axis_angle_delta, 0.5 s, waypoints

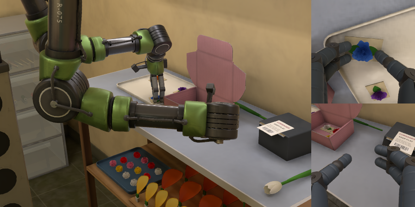R 428 -241 128, 81 43 -40, 50 -86 10, 37, tips 0 -27 145, 12 26 147, -12 26 147. L 537 213 23, 0 0 -100, 40 92 0, 37, tips 0 28 146, 12 -27 147, -12 -27 147. Base. Camera -326 -1044 651, 52 76 -40, 81 -58 -4

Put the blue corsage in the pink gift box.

right position: 0.0 0.0 0.0; gripper: 3.7; thumb: 0.0 -0.1 0.0; index: 0.0 0.0 -0.1; middle: 0.0 0.0 -0.1
left position: -0.1 0.0 -0.4; gripper: 2.5; thumb: 0.0 -0.6 0.0; index: 0.0 0.7 0.0; middle: 0.0 0.7 0.0
base: 0.0 0.0 0.0
